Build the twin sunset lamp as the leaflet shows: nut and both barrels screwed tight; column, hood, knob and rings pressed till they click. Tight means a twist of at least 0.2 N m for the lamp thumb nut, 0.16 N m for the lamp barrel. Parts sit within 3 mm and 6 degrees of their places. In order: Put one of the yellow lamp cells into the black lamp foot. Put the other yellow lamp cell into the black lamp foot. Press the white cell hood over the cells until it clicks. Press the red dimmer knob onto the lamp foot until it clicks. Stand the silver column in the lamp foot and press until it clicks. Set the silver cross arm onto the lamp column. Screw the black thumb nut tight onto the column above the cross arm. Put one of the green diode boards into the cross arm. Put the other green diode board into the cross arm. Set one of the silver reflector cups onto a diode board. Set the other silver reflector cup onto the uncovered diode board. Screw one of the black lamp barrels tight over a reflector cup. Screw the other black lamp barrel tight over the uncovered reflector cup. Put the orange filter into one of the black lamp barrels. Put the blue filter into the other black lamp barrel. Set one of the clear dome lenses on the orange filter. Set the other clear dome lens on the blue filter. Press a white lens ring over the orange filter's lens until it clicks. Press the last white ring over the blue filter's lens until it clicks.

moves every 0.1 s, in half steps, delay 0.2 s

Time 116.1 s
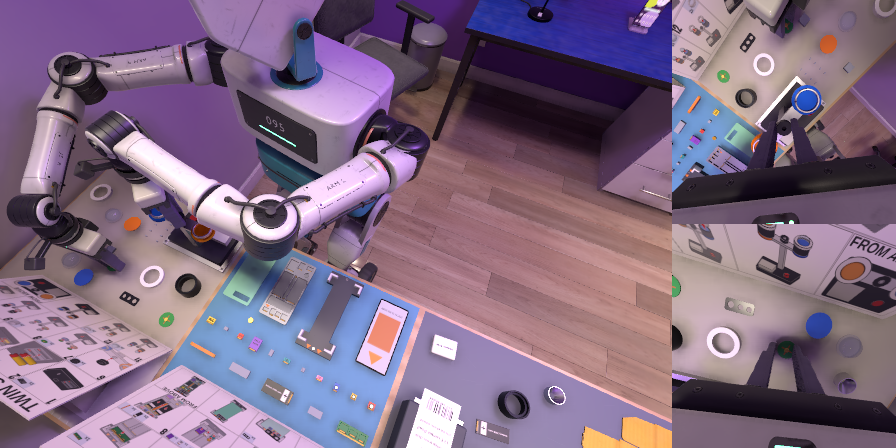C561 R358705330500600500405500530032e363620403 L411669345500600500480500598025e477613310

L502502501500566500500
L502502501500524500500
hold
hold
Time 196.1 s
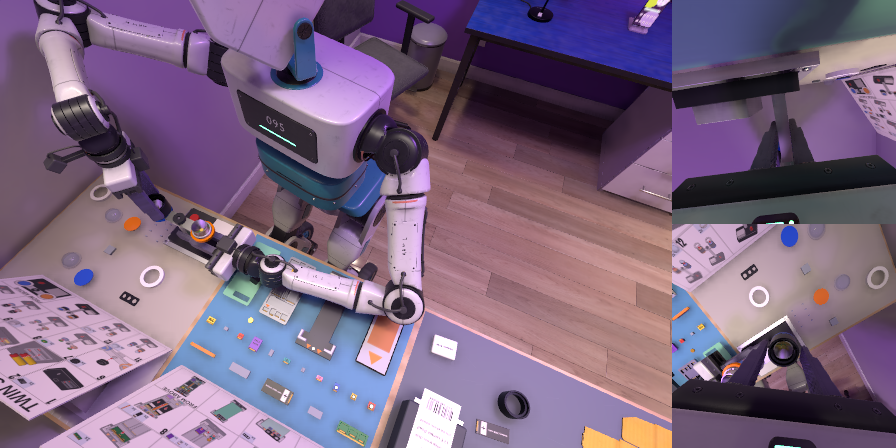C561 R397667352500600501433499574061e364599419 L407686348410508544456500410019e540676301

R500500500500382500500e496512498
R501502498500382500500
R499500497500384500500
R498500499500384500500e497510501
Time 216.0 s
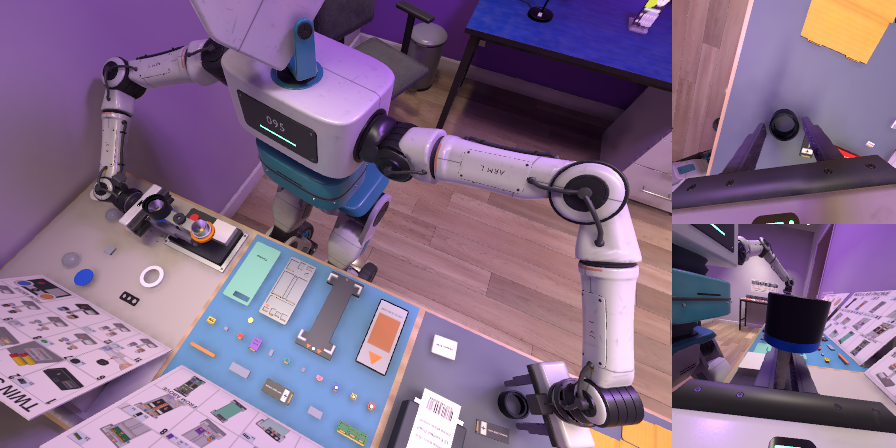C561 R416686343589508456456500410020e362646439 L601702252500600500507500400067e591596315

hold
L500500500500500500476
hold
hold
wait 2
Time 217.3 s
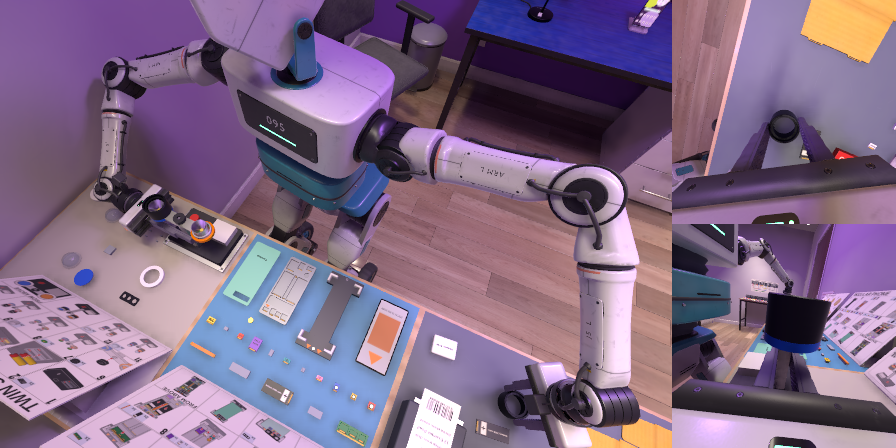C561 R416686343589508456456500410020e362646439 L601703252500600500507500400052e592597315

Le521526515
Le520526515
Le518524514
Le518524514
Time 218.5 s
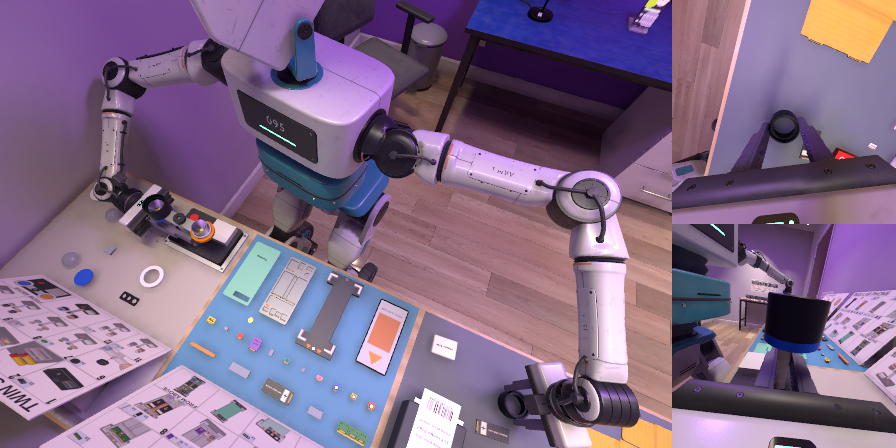C561 R416686343589508456456500410020e362646439 L601703252500600500507500400052e602613323

Le506522505
L500488500
L498464499
L490442506500498500500
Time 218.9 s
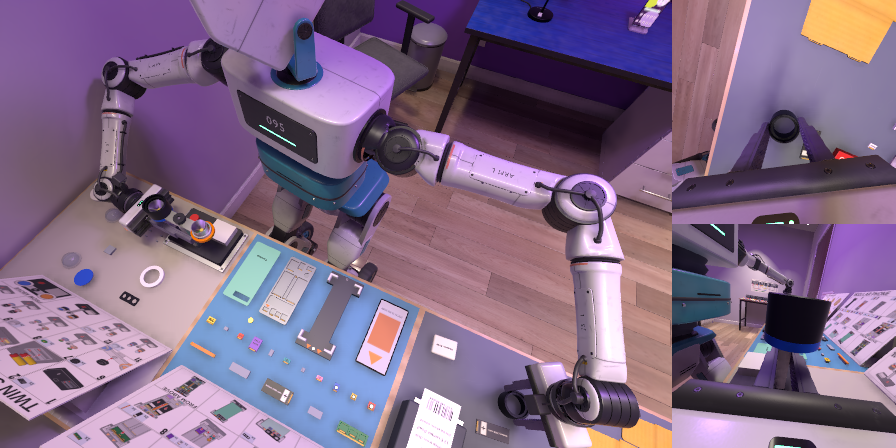C561 R416686343589508456456500410020e362646439 L600703252500600500507500400052e604617324

L471424512500494500500
L451422522500492500500
L432436532502488501500e508492520
L417450538502482501500e507498517
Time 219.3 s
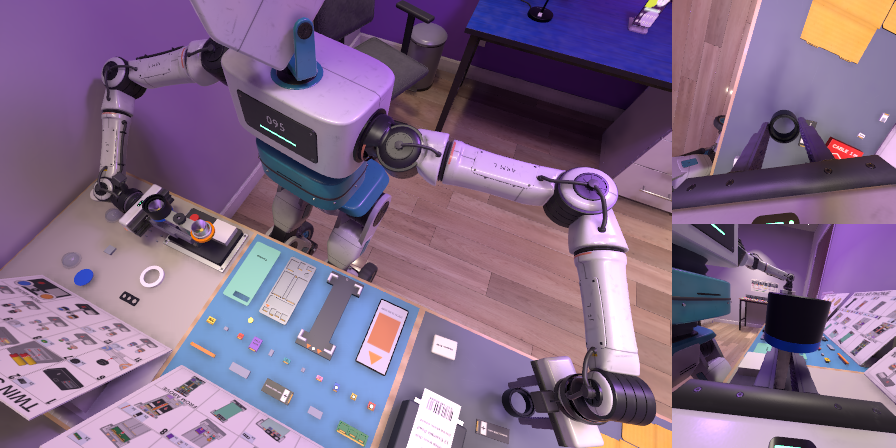C561 R416686343589508456456500410020e362646439 L595687254500600499510499401052e605614329

L412456540502480501500
L411458542502480501500
L409462541502480501500
L406464542502480501500
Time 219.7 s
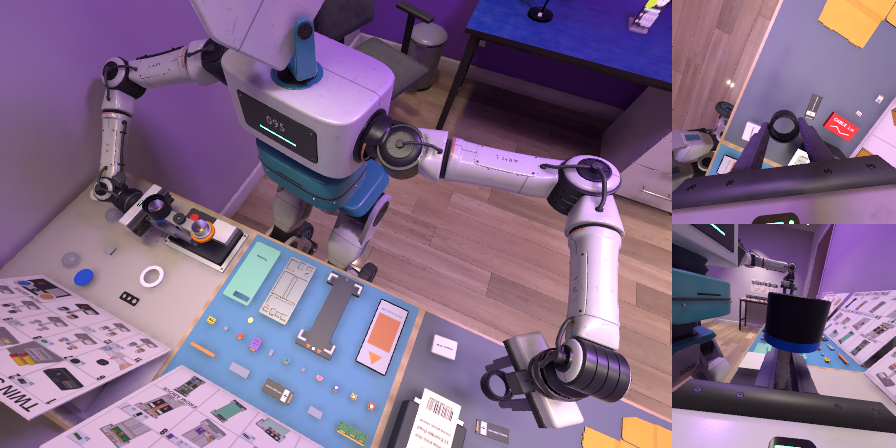C561 R416686343589508456456500410020e362646439 L579678262501600499522499403052e606613332

L406464542501480503500
L408464543501480503500
L407466545504482502500
L407466545504482502500
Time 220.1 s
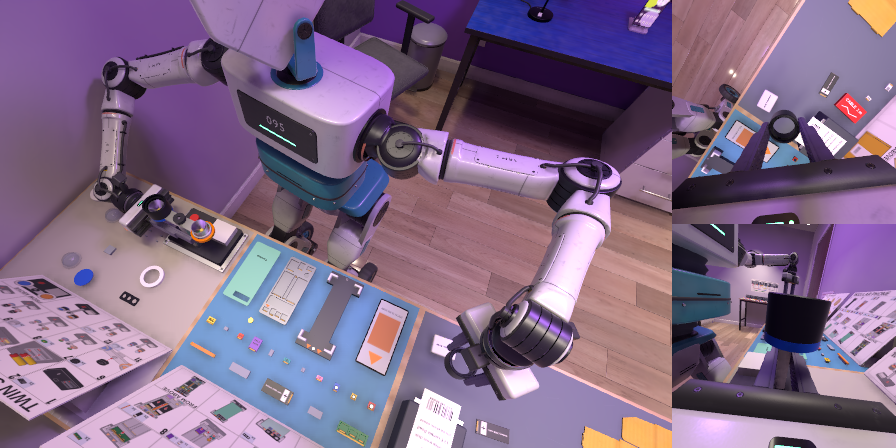C561 R416686343589508456456500410020e362646439 L559669271501600499537499407052e605614328

L406468542502480501500
L421474536502482501500
L448482523502488501500
L468488515502492501500
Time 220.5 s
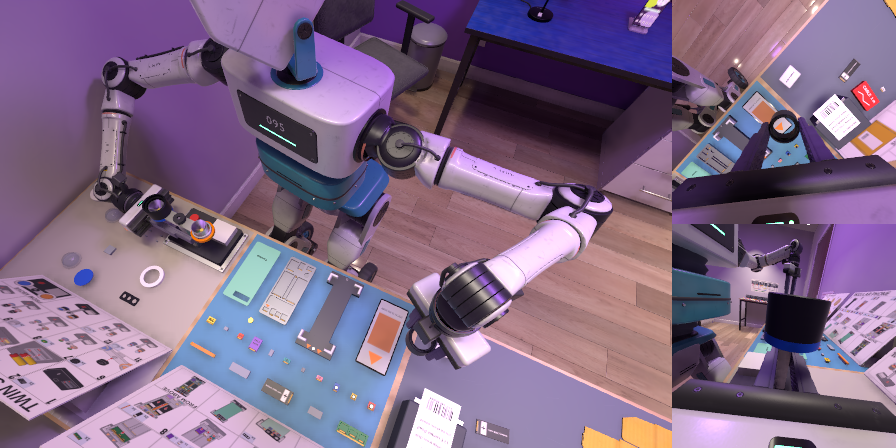C561 R416686343589508456456500410020e362646439 L539662280501600499550499413052e598621315

L470492514502494501500
Re498500499 L470494514502496501500e481506479
L471492512500496500500e481498484
Re498498499 L468488515499494502500e481490481
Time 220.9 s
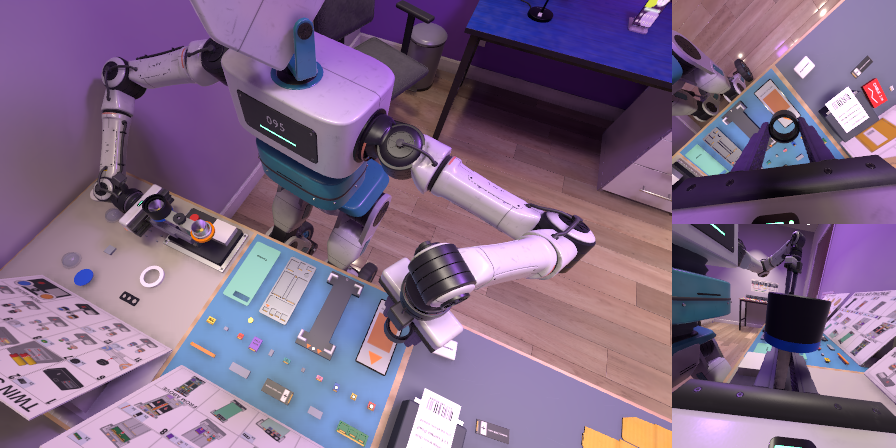C561 R416686343589508456456500410020e362646439 L531659284500600500555500417052e593624308

L446486526500488500500e461486466
L420480538500482500500e439478448
L407480545500480500500e423478440
L406482548502480501500e420476445
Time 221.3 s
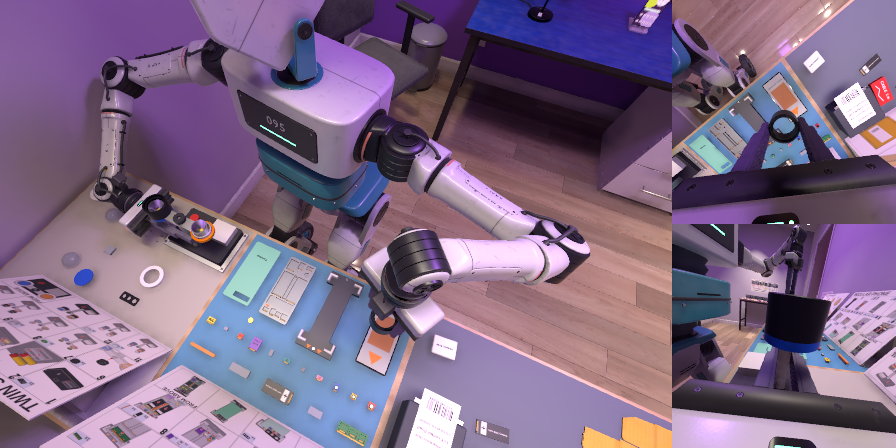C561 R416686343589508456456500410020e362646439 L522656288500600500561500421052e585621300

L406488548502480501500e419460456
L404490547501480503500e422444469
L405494550501480503500e420442477
L405498550501480503500e412452479
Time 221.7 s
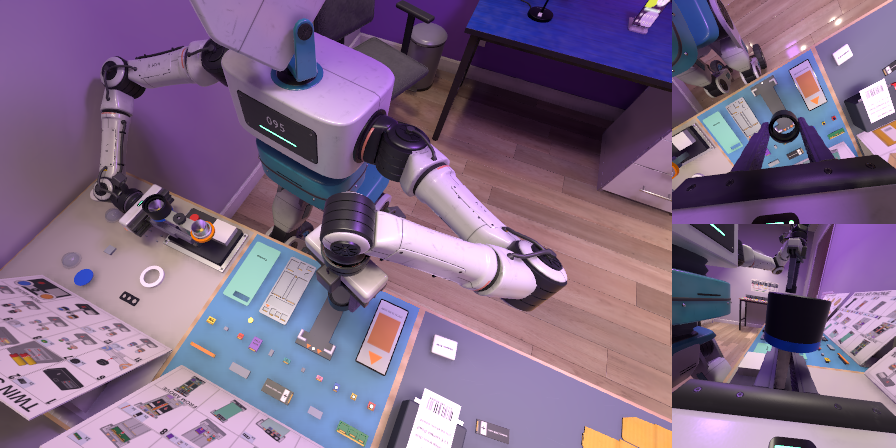C561 R416686343589508456456500410020e362646439 L498653300501600500574499432052e567613290

L405500550501480503500
L405502550501480503500
L405504550501480503500
L405504550501480503500
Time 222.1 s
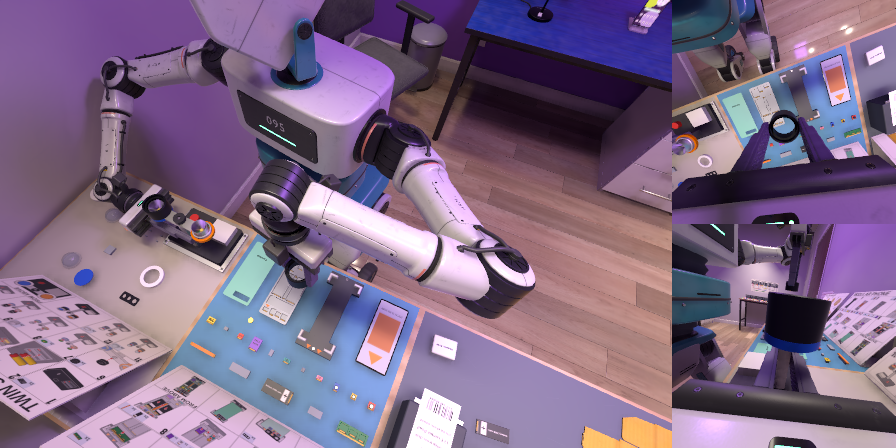C561 R416686343589508456456500410020e362646438 L480652309501600500582499443052e546603286

L405504550501480503500
L405506550501480503500
L405508550501480503500
L406508551501482503500
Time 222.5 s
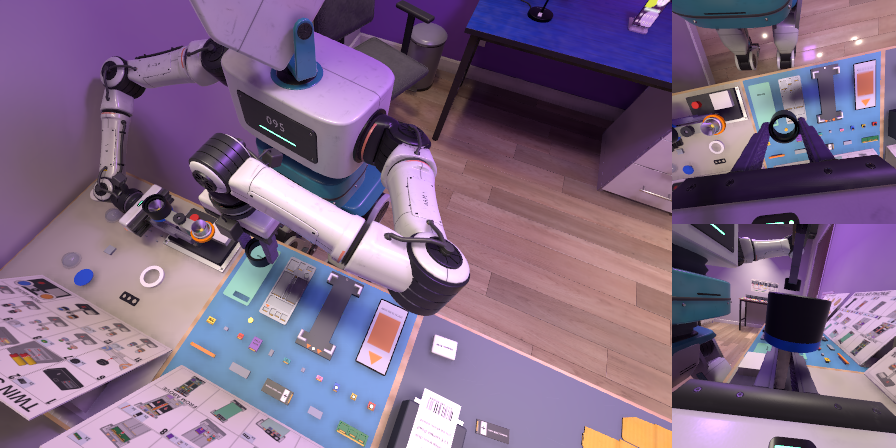C561 R416686343589508456456500410020e362646438 L460653320501600500590499456052e522599288

L406508551501484503500
L407510549501486503500
L414510546501490503500
L424510538501494503500
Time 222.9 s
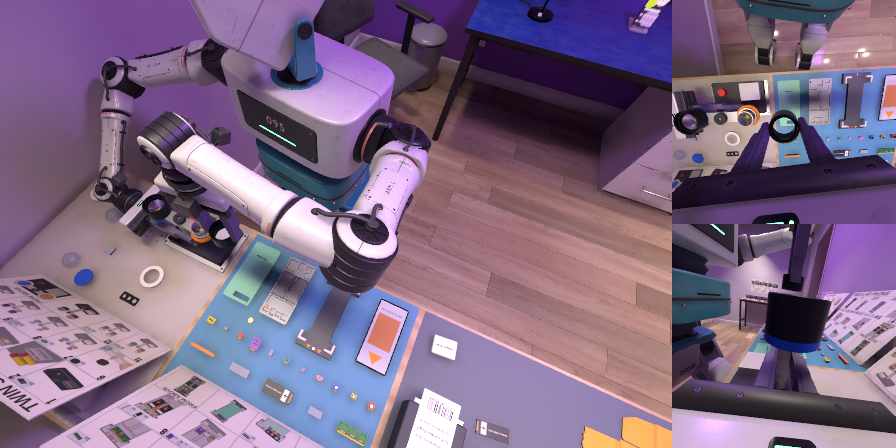C561 R416686343589508456456500410020e362646438 L437655333501600500595499470052e501596296

L450516524
L474522511
L490516502
hold
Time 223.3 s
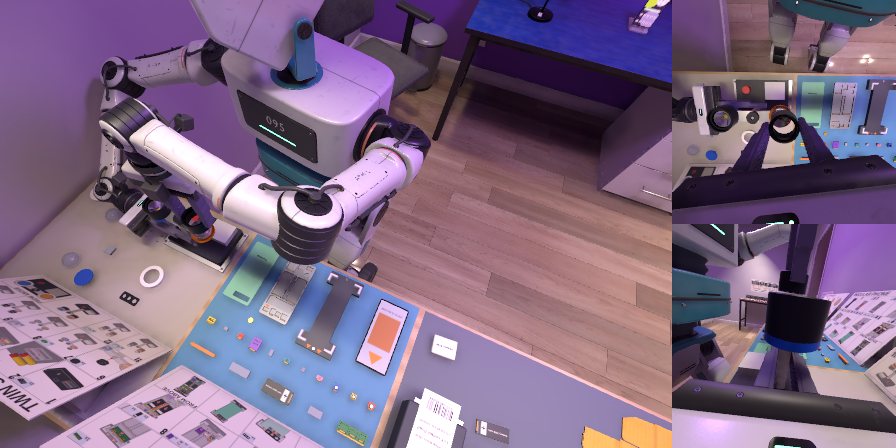C561 R416686343589508456456500410020e362646438 L426659339500600500596500472052e491598302

hold
L500500500
hold
hold
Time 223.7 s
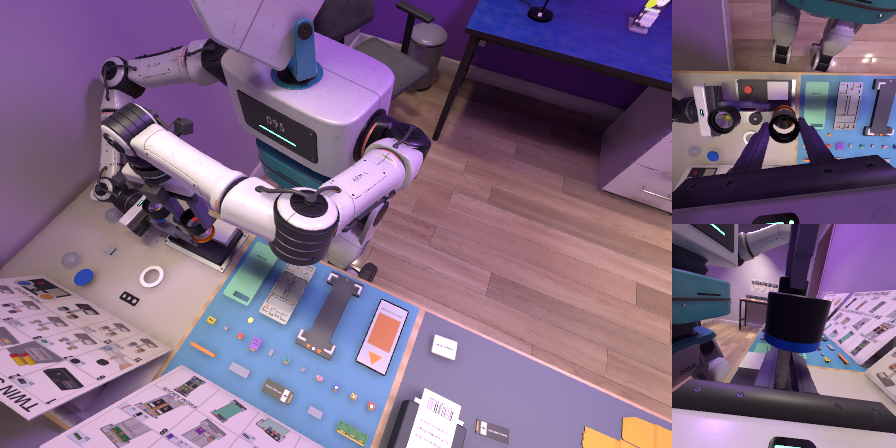C561 R416686343589508456456500410020e362646438 L426659339500600500596501472052e491598302

L500514500
L499528502
L499532502
L500526500
L501514498
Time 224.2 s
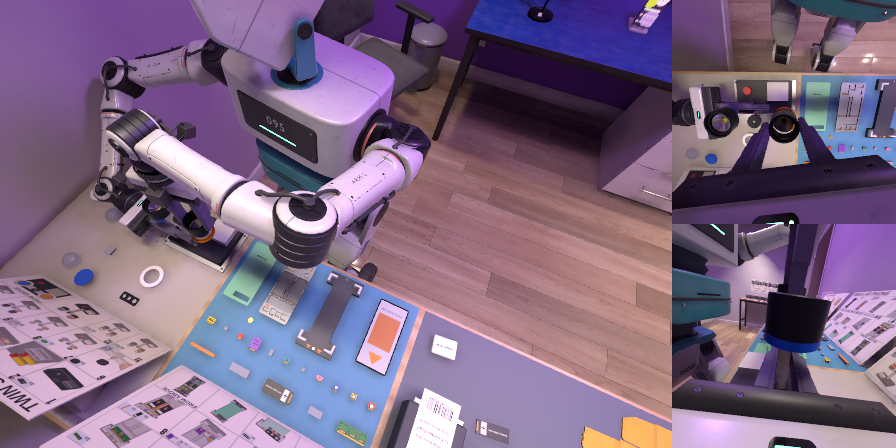C561 R416686343589508456456500410020e362646438 L426665339500600500596500472052e491600301

hold
L500502500
hold
L500502500501508498500
L500502500500548500500
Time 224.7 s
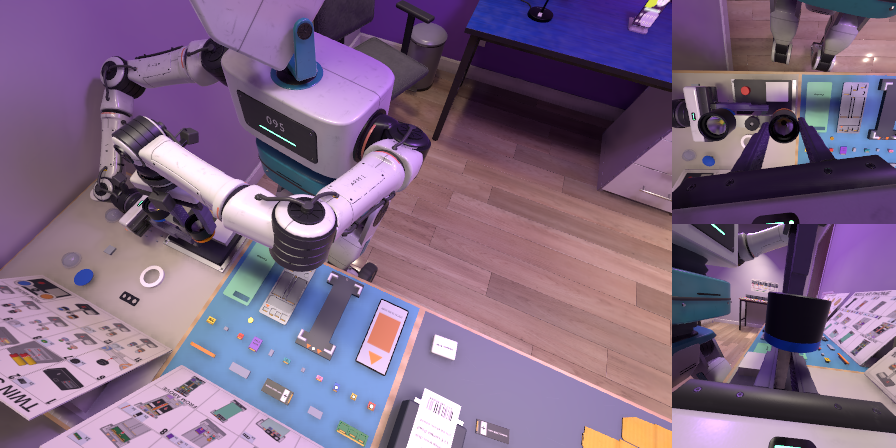C561 R416686343589508456456500410020e362646438 L426666339500600500596500472052e491601301

L500504500500592500500
L500504500500612500500
L500504500500616500500
L500504500500616500500
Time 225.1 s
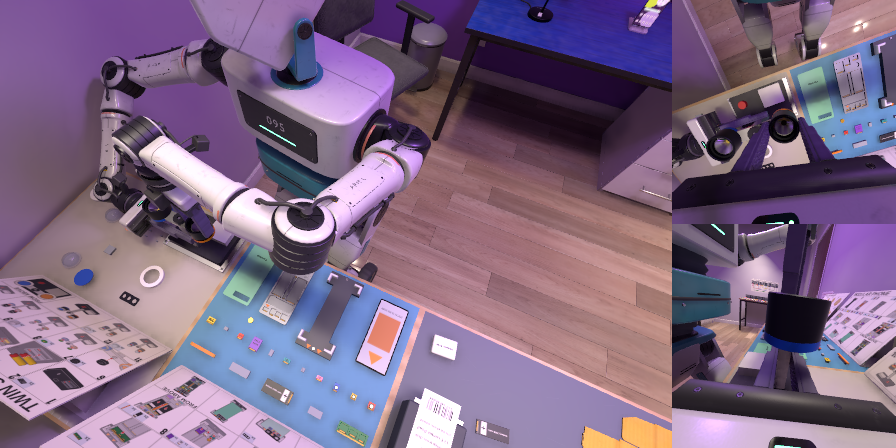C561 R416686343590508456456500410020e362646438 L426666339500600500566500425052e490604300

L498504499500616500500
L498504499500616500500
L498504499500616500500
L498504499500616500500
